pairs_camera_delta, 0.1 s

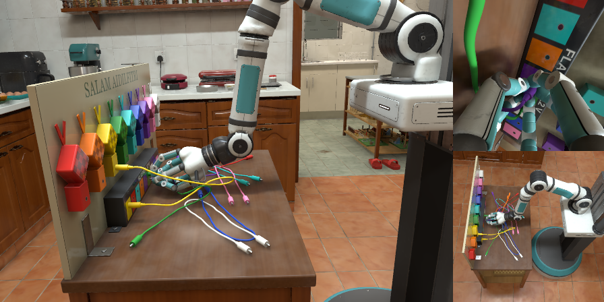R -191 79 974, -91 40 14, -33 -87 36, 7, tips 0 -9 144, 11 -6 145, 10 13 144, -5 8 145, -8 -2 142. Base. Camera 1184, -4 -96 -28

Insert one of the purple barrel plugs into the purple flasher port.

position x=+0 y=+0 z=+0 rotation rx=-0.1 ry=+0.0 rz=+0.0 grip=+6 thumb thumb_x=+0 thumb_y=+19 thumb_z=-14 index index_x=-30 index_y=+12 index_z=-26 middle middle_x=-17 middle_y=-22 middle_z=-20 ring ring_x=+18 ring_y=-26 ring_z=-27 little little_x=+25 little_y=+7 little_z=-21 | base forward=+0 left=+0 turn_left=+0.0
